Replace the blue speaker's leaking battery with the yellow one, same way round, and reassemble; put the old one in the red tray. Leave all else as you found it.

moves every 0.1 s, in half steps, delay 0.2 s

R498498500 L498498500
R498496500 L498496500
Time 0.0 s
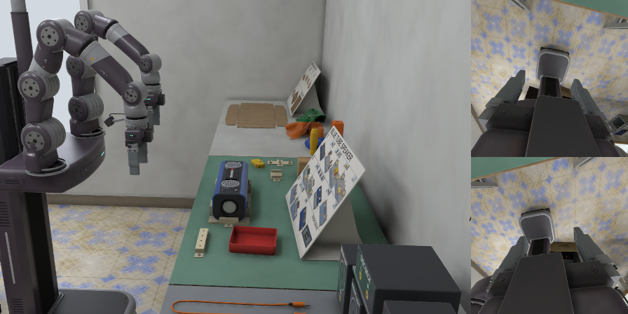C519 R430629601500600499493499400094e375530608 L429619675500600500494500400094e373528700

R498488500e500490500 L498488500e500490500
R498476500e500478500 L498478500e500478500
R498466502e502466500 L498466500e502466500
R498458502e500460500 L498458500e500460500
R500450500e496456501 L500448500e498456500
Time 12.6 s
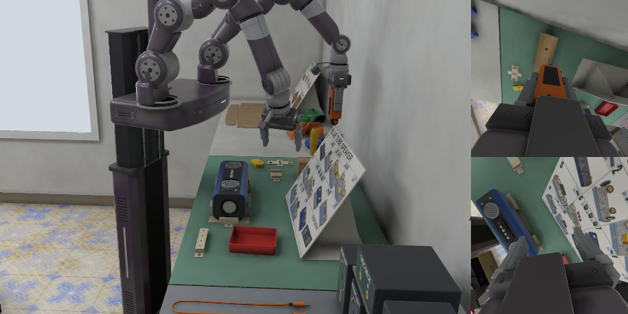C519 R542610606516591539592501460094e496500592 L595601684500600500509500400046e541498688

R517496518 L424490416498448501500
L422488417498448501500
L422488417498448501500
L424488416498448501500
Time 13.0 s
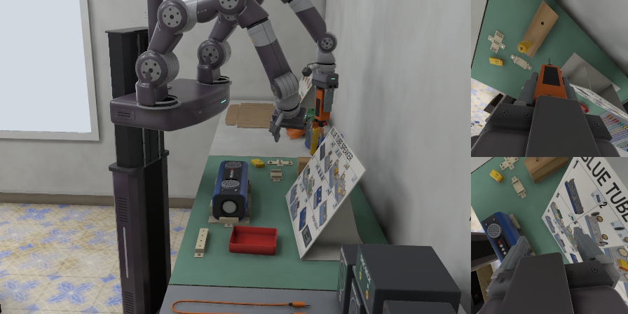C519 R550609614521584550592500460094e500504594 L580599667500600500544500410046e531491679

L433490412498448501500
L442494408498446501500
L457510405498448501500
L469524407495452503500
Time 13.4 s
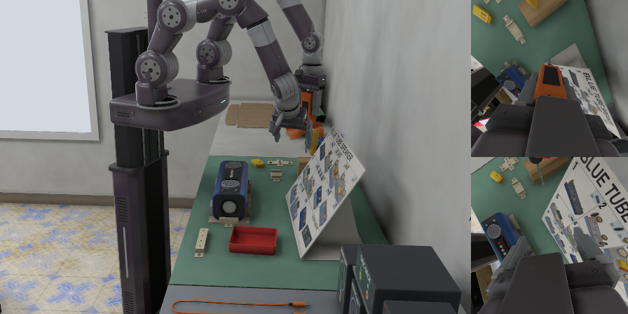C519 R550609614522584550592500460094e500504593 L565597650500600500574500433046e523488672

L481522433478470510500
L487510464461488517500
L491502484453498519500
L495498491455500518500
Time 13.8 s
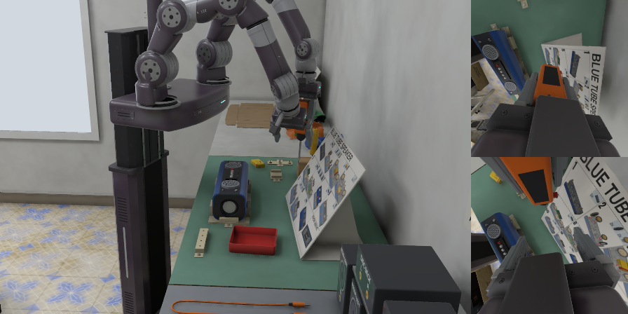C519 R550609614522584550592500460094e500504593 L558601632497600495591501459046e523491663

L498496492464500513500
L501496493475500509500
L499496494487500505500
hold
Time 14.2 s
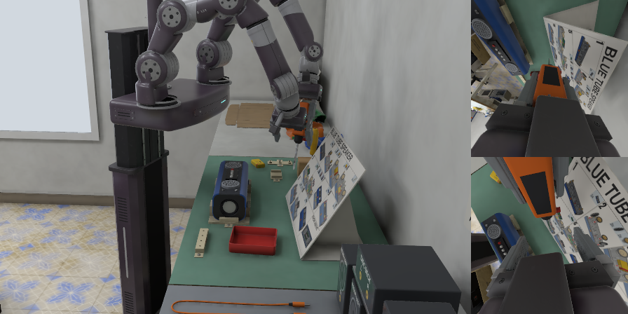C519 R550609614522584550592500460094e500504593 L557602630485593466591500459046e527493669

hold
hold
hold
R498498501
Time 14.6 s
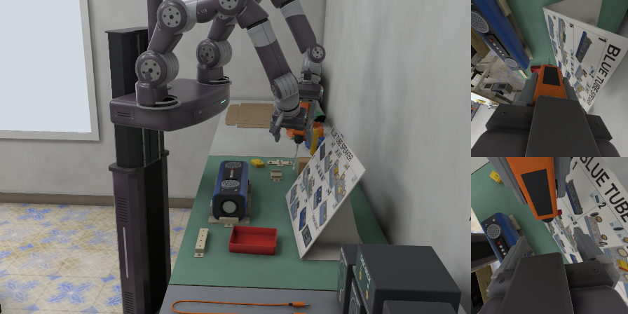C519 R550609614522584550592500460094e500504593 L557602629483591461591500459046e529494670

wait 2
B499500500
B491500500
B476500500
B460500501
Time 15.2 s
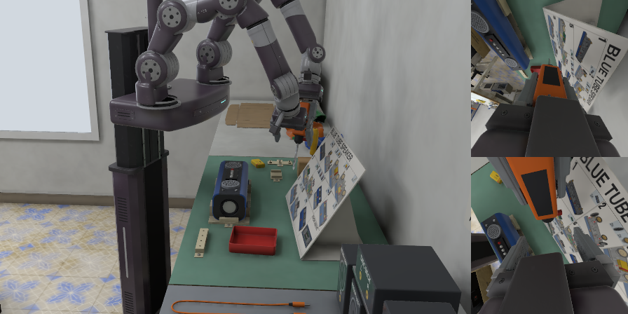C519 R550609614522584550592500460094e500504594 L557602629483591461591500459046e529494670

B450500501
B448500501
B454500501
B468500501
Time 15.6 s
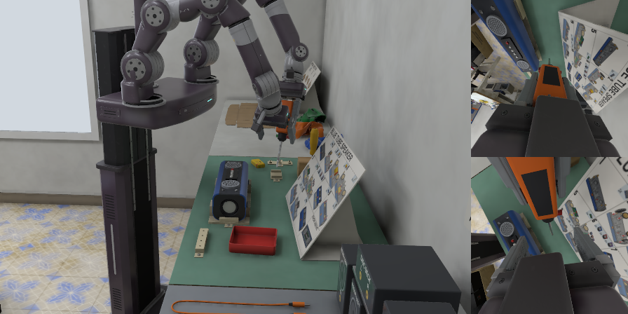C519 R534609621522584550592500460094e486503600 L541602636483591461591500460046e515493677

B485500501
hold
hold
hold
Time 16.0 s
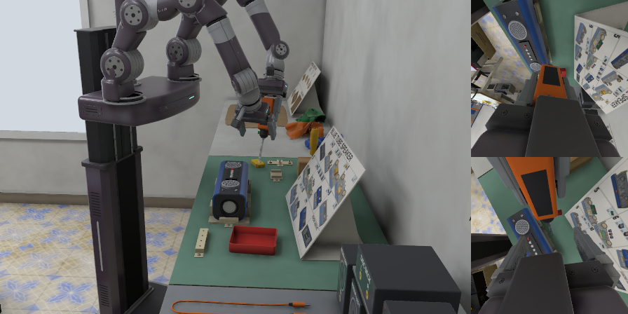C519 R524609626522584550592499460094e474504605 L530602641484591461592499460046e503494682

hold
hold
hold
L500498500
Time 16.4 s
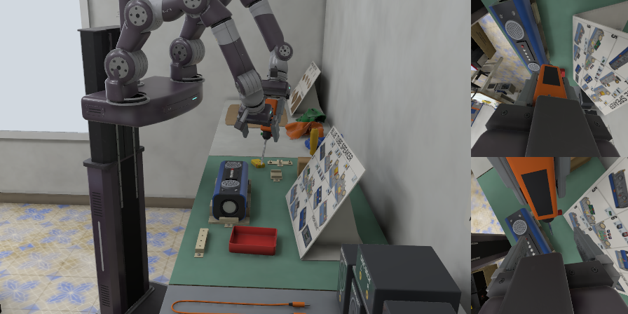C519 R525609626521584550592500461094e474504605 L531602641483591461592500460046e503494682

hold
hold
hold
R499500523
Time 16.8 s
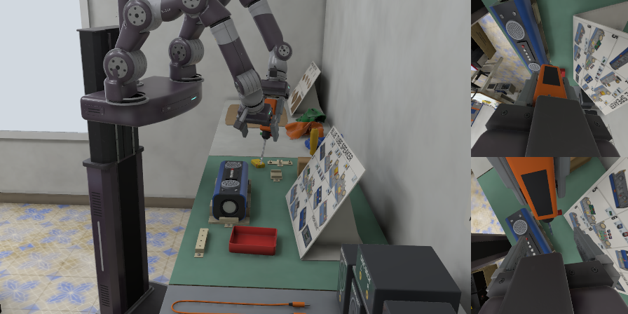C519 R525609626521584550592500461094e474504605 L532602641483591461592500460046e503494682

R503506544
R510514556
R514518554
R506514540
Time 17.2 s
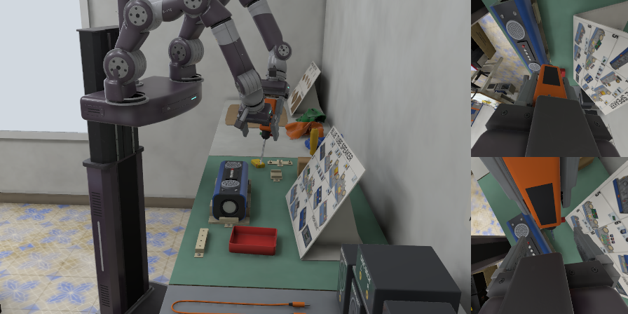C519 R526610631521584550592500461094e475504607 L531602641483591461592500460046e503494682

R494508526
R482502517
R479498512
R485498506
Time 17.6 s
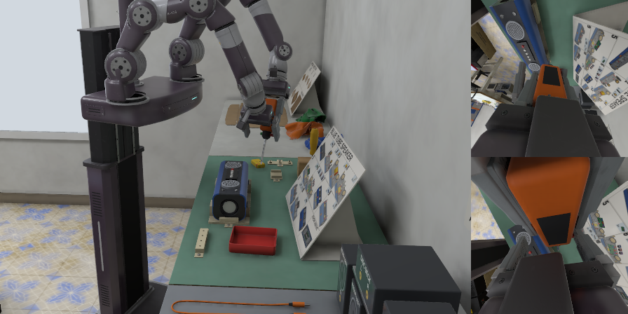C519 R527614639521584550592500460094e477507612 L532602641483591461592500460046e503494682

R492498502
hold
hold
R509496488
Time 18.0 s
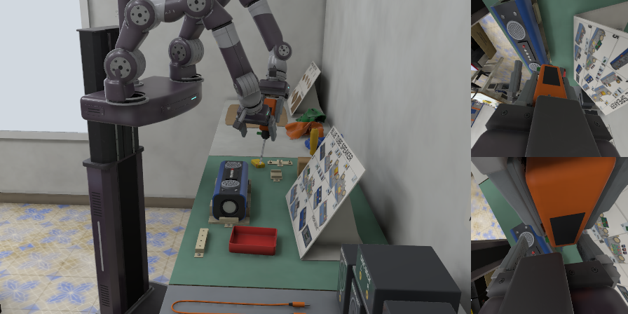C519 R525613640522584550592500460094e476506613 L531602641483591461592500460046e503494682

R518490474
R503478451
R476470431 L496498497
R454474416494500501500 L486498483505500497500
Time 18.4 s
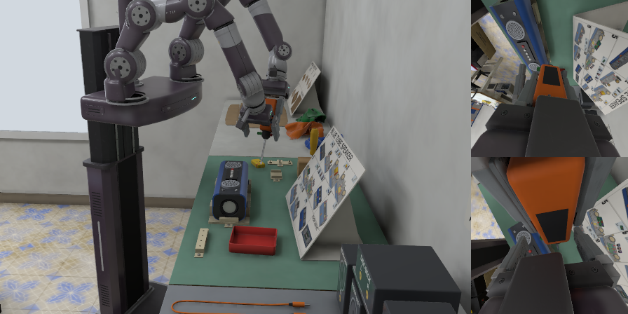C519 R527612636521584550592500461094e477506612 L531602641483591461592500460046e503494682

R438488408489500504500 L474500464511500494500
R430502406484500509500 L461502441517500493500
R428512407482500510500 L452504426519500492500
R429516409480500509500 L449504416522500490500
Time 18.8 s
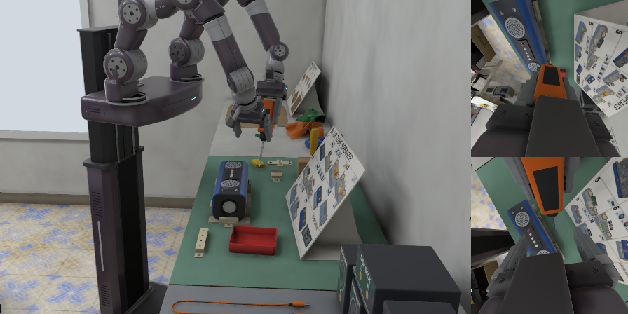C519 R517608619520586546592499460094e470501604 L528603636486593466592500460046e501493679

R428518410480500509500 L449502416522500490500
R428516410480500509500 L447502415522498490500
R426516411480500509500 L448502417521498488500
R426516411480500509500 L450502420519500489500
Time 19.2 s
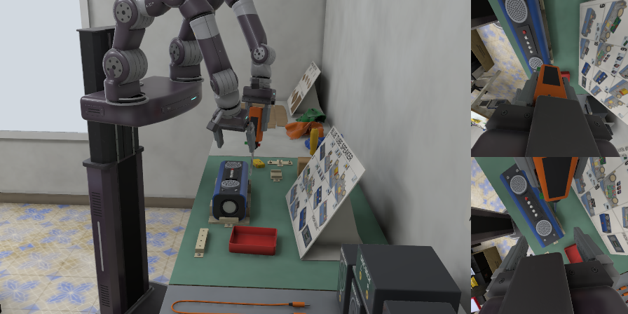C519 R503612600515593535592500460094e464498596 L518604619492598482591500460046e494494665

R428516410481500511500e484496459 L453502427519500492500e481518465
R428516410479500512500 L465500444514498492500
R428516410478498510500 L477500462509498495500
R429516411478498510500 L489498483504500498500
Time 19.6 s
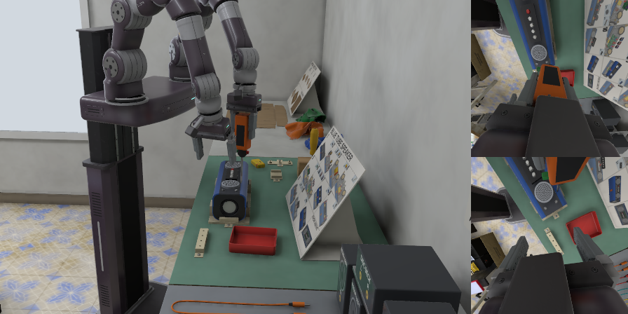C519 R488615581510597523592500460094e459497588 L508606602499600497592500460046e486499652

R430514413480500509500
R432514417480500509500
R437512423481500508500
R450510438484500509500
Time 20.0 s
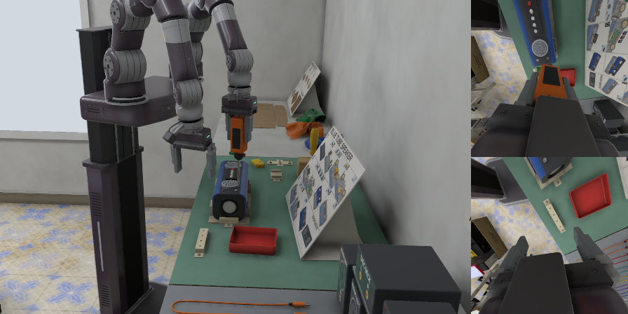C519 R474619562505599510592500460094e454498579 L506606599500600500592500460046e484502647

R465506457488500507500
R482502480
hold
hold
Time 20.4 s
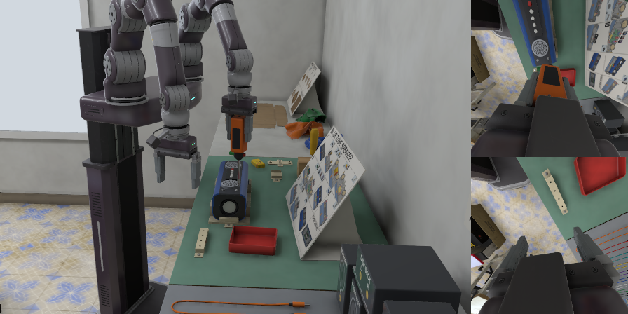C519 R465621550500600501592500461094e450500573 L506606599500600500592500460046e484502647

hold
hold
hold
hold
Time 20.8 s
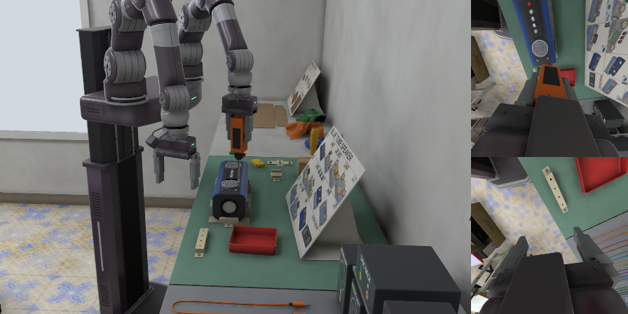C519 R465621550500600500592500461094e450500573 L506606599500600500592500460046e484502648

R498496505 L498498505
hold
hold
R499498503
hold
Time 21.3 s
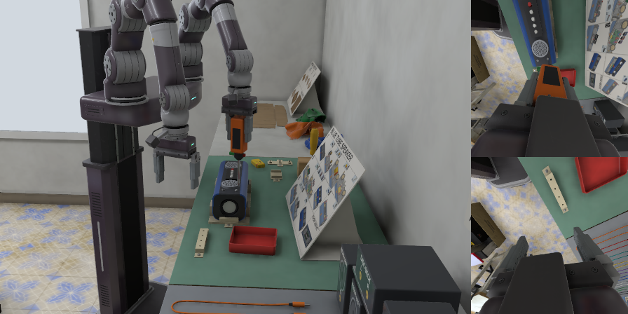C519 R465621550500600500592500461094e450499573 L506606599500600500592500460046e484502648

L496500500
L489504497
L486510496
L492512498
L496512502
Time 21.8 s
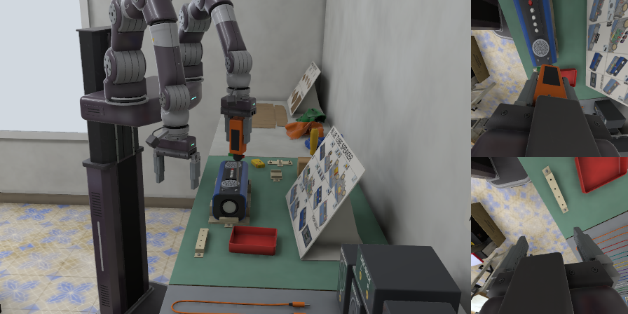C519 R465621550500600500592500461094e450500573 L505607598500600500592500460046e484503647

L497512504
L497508504
hold
L499506503
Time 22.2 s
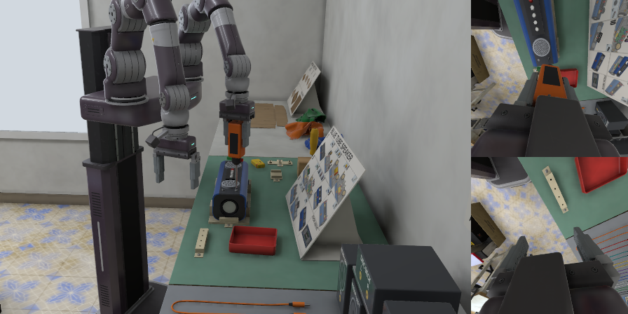C519 R465621550500600500592500461094e450499573 L504610598500600500592500460046e484504646

hold
hold
hold
L500506504
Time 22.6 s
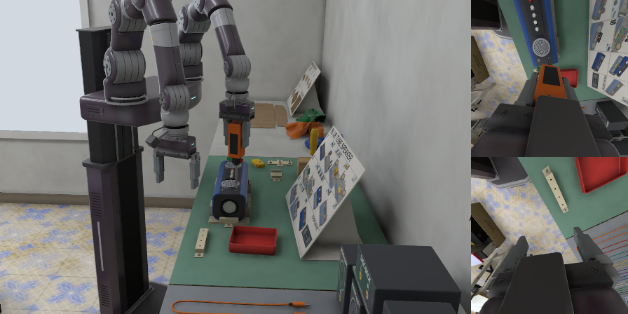C519 R465621550500600500592500461094e450500573 L504610598500600500592500460046e484505645

L500508504
hold
L497510504
hold
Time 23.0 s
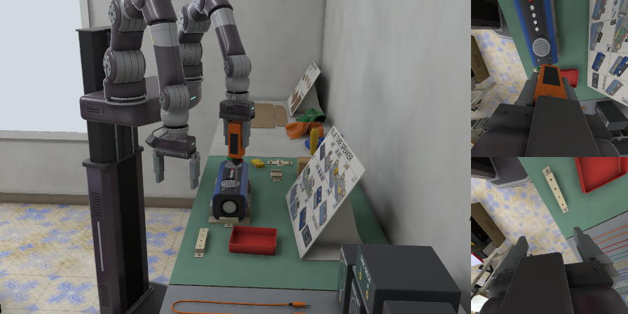C519 R465621550500600500592500461094e450500573 L504610598500600500592500460046e484505645

hold
L500510504
hold
hold
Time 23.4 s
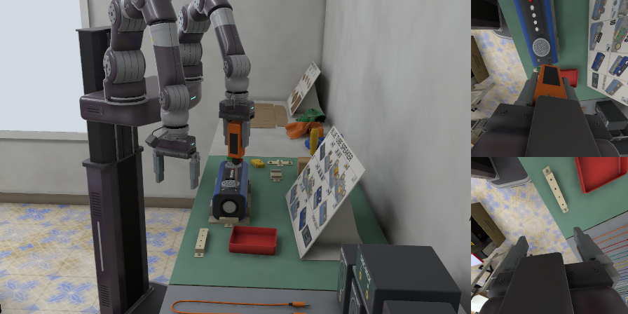C519 R464621550500600500592500461094e450500573 L504610598500600500592500460046e484505645

hold
hold
hold
hold
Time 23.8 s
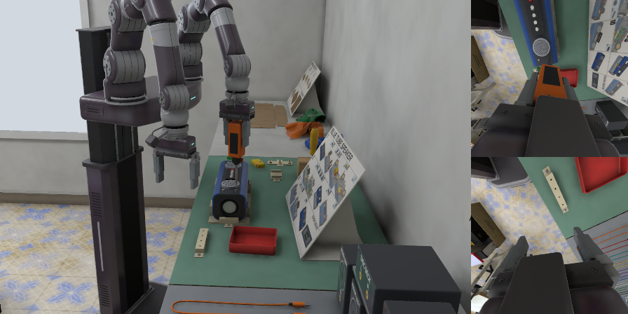C519 R464621550500600500592500461094e450500573 L504609598500600500592500460046e484505645

hold
L499512503
hold
L500510504
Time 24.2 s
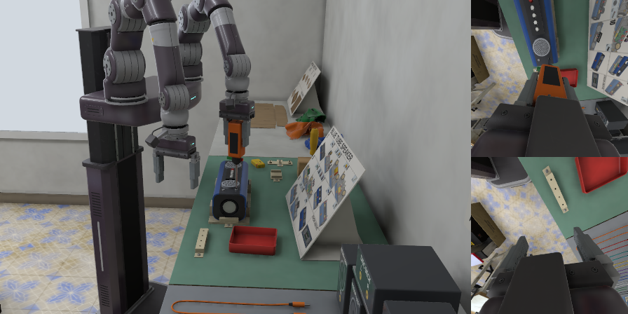C519 R464621550500600500592500461094e450500573 L504609598500600500592500460046e484504646

hold
L500512504
hold
hold
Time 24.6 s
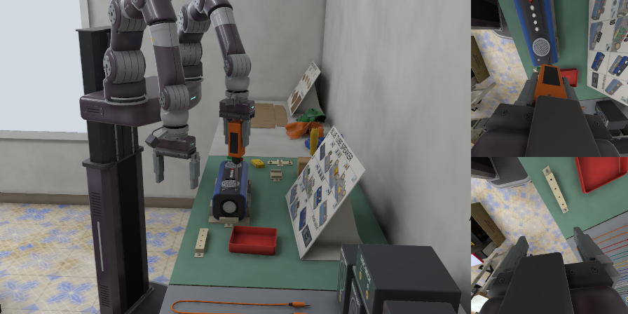C519 R464621550500600500592500461094e450500573 L504609598500600500592500460046e484504646

L497510504
hold
L500512504
L500512504
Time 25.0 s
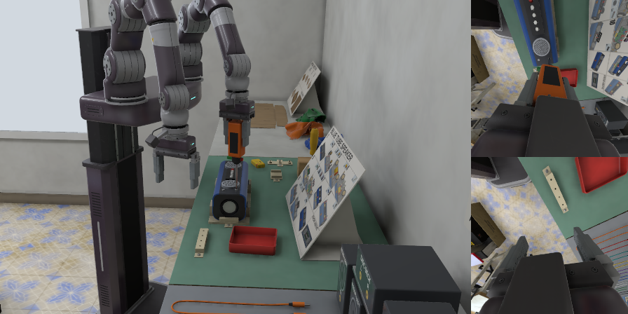C519 R465621550500600500592500461094e450500573 L504609598500600500592500460046e484504646

hold
hold
hold
L498506505
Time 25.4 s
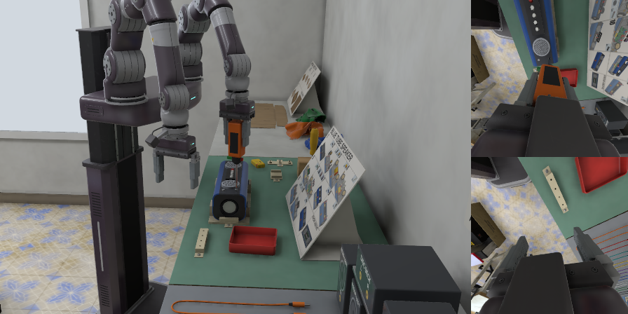C519 R464621550500600500592500461094e450500573 L504609598500600500592500460046e484504646

L498498505
L499488503
L496476505
L477476508
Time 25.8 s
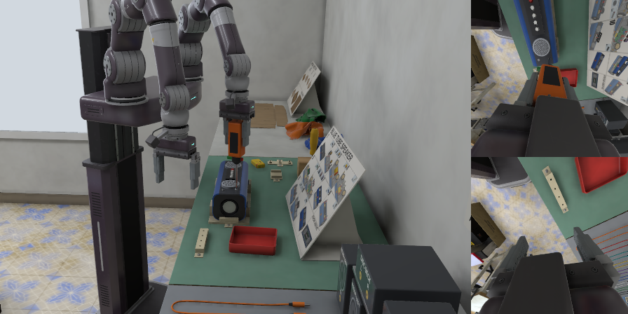C519 R465621550500600500592500461094e450500573 L504609598500600500592500460046e484504646

L457488512
L450498513
L458498511
L477498508
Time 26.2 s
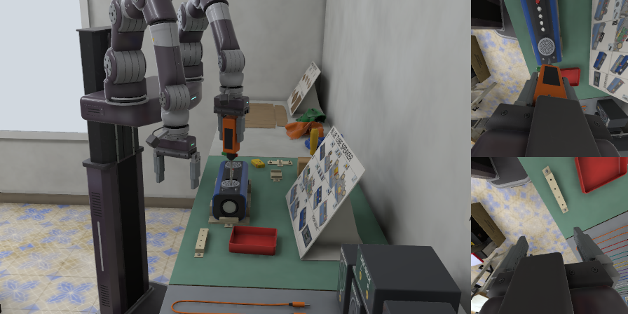C519 R465621550500600500592500461094e450499574 L499606599501600500592499460046e481501647

hold
hold
hold
hold
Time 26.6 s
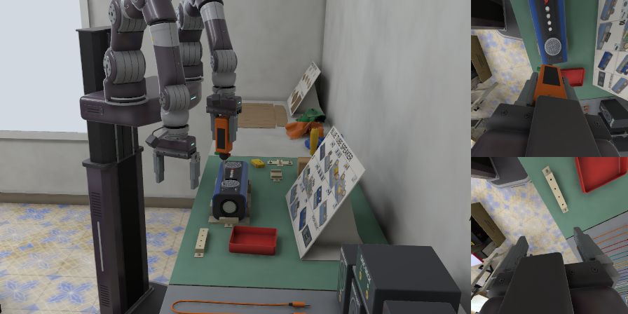C519 R465621550500600500592500461094e450499573 L495606600500600500592500460046e478500648

hold
L495500496
L494506489
L496512493
L499512498
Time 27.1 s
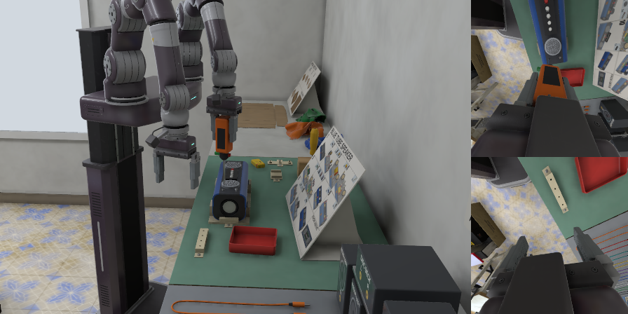C519 R465621550500600500592500461094e450499573 L495606600500600500592500460046e478500648

L499512503
L499510503
L497508504499500498500
hold
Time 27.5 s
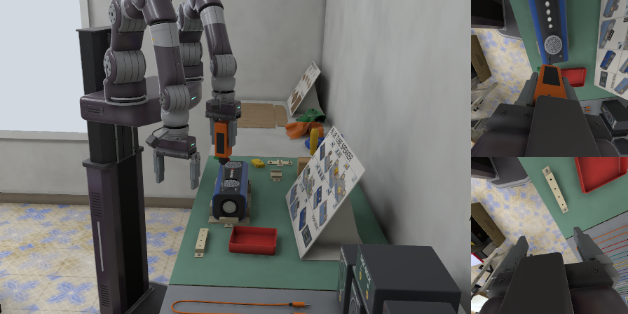C519 R465621550500600500592500461094e450499573 L494610598500600500592500460046e478502646

hold
L501506502
hold
hold
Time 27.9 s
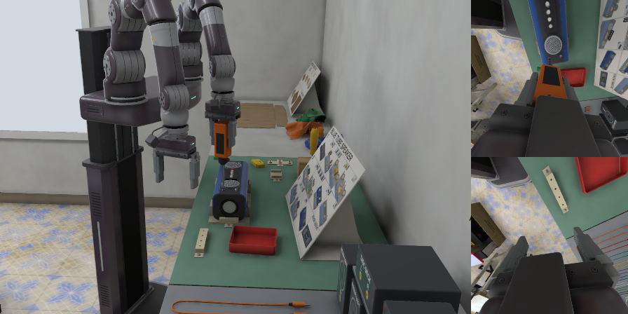C519 R464621550500600500592500461094e450500573 L494610598501600500592499460046e478502645

L500508504
hold
hold
L499510503
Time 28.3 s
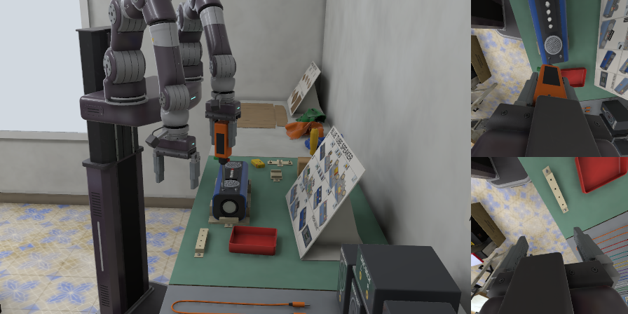C519 R465621550500600500592500461094e450500573 L494610598500600500592500460046e478503645

hold
hold
hold
hold
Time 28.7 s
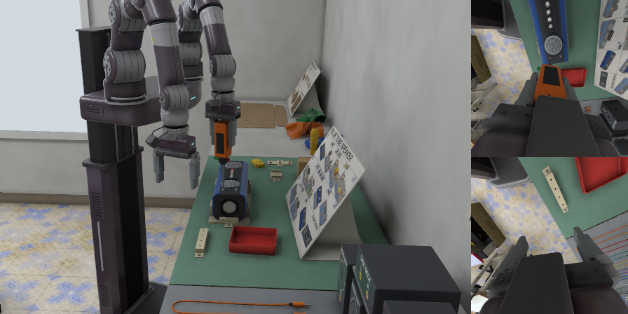C519 R464621550500600500592500461094e450500573 L494610598501600500592500460046e478503645

hold
L500510504
hold
hold
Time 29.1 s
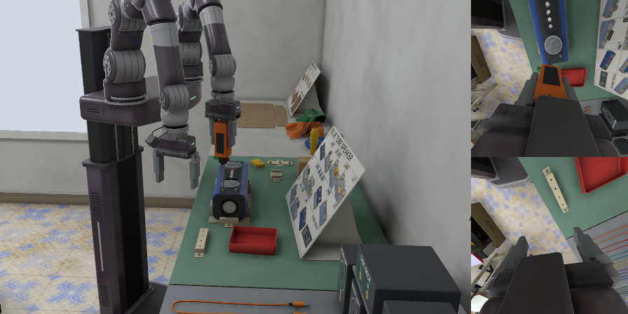C519 R464621550500600500592500461094e450500573 L494609598501600500592500460046e478502645

hold
hold
hold
hold
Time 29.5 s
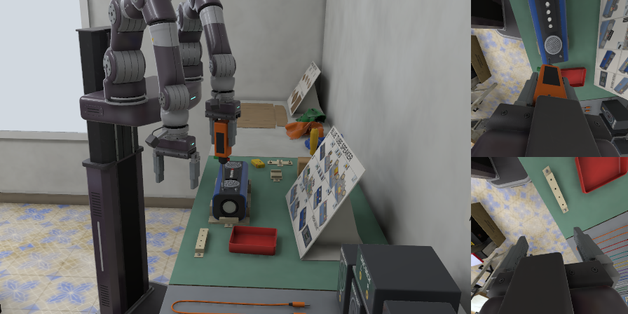C519 R464621550500600500592500461094e450500573 L494609598501600500592500460046e478502646

L499512503
hold
L500510504
hold
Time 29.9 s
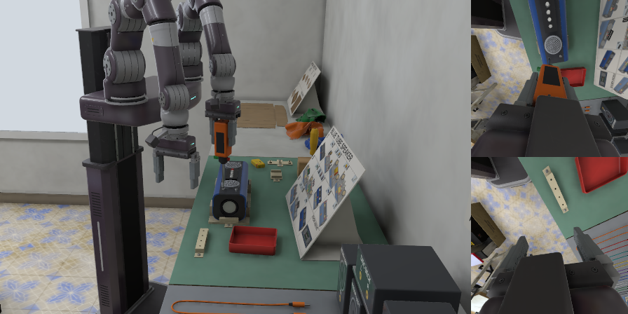C519 R464621550500600500592500461094e450500573 L494609598501600500592499460046e478502646

hold
L499512503
hold
hold
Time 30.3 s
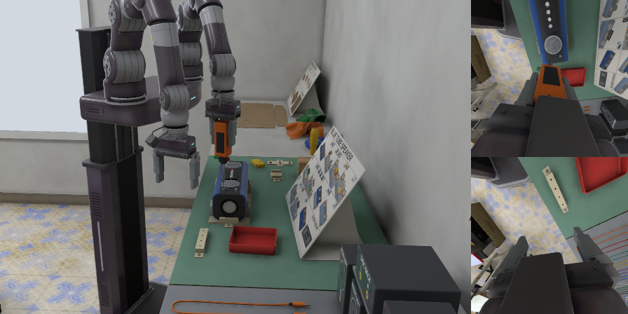C519 R465621550500600500592500461094e450500573 L494609598501600500592499460046e478502646

hold
hold
L500506504
L500498504
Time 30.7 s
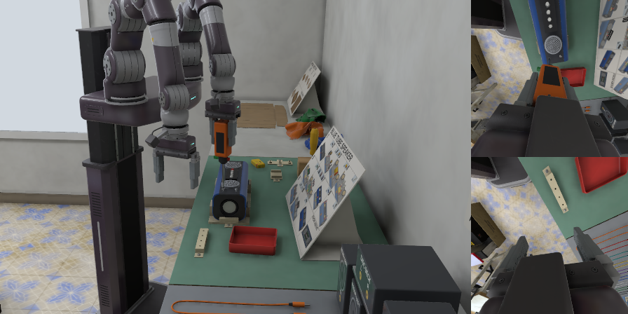C519 R464621550500600500592500461094e450500573 L494609598501600500592499460046e478502645

L500486504
L499474507
L499466519
L499470539
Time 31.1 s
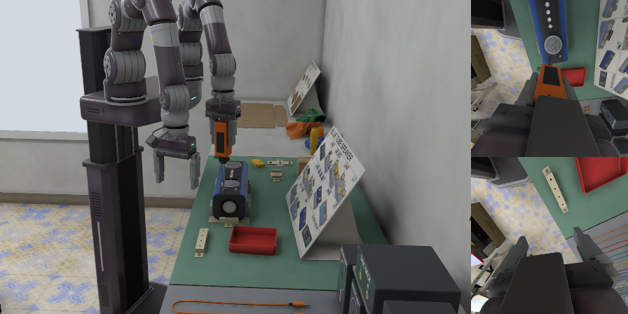C519 R465621550500600500592500461094e450500573 L494608598501600500592499460046e478502646

L502482570
L504492598
L505496613
L505496618
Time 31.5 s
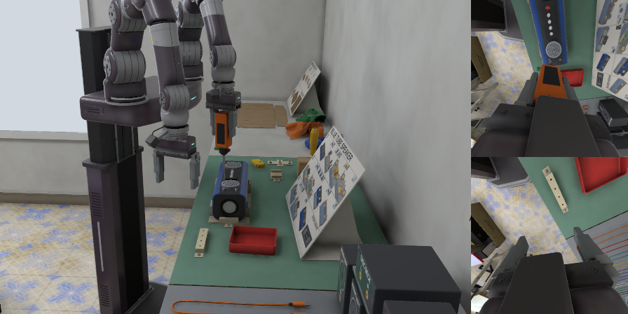C519 R465621550500600500592500461094e450499573 L494603606501600499592499460046e477495652

L504498619503500501500
L504498619
L504498619
L504498616
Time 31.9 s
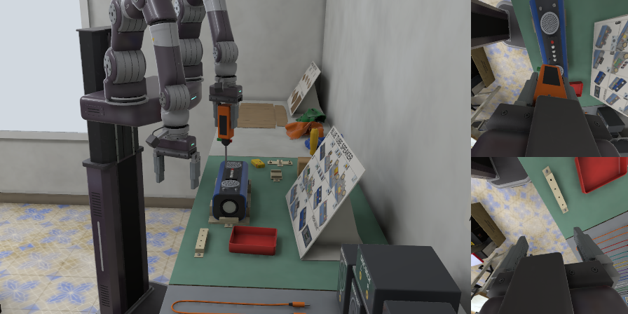C519 R465621550500600500592500461094e450500573 L496603629501600499592499460046e478488665

L504498612
L502500604
L502510574
L501518543
